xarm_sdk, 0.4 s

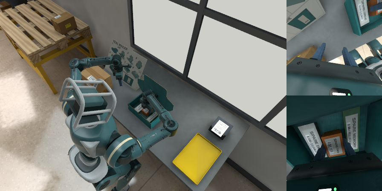R 453 -15 45, 1 1 -100, -2 -100 -1, 51. L 433 248 190, -1 -9 -100, -67 -74 7, 55. Base. Camera -117 -547 1234, 43 43 -79, 70 -71 -1
right.set_servo_cartesian([453.4, -15.0, 45.2, -179.6, -0.4, -1.0])
right.set_gripper_position(398)
left.set_servo_cartesian([432.6, 247.8, 189.6, 175.8, -2.7, -42.0])
left.set_gripper_position(423)
base.move(0.0, 0.0, 0.0)

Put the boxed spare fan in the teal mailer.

right.set_servo_cartesian([453.3, -15.0, 38.2, -179.5, -0.6, -1.0])
right.set_gripper_position(281)
left.set_servo_cartesian([432.5, 248.0, 189.6, 175.8, -2.7, -42.0])
base.move(0.0, 0.1, 0.0)
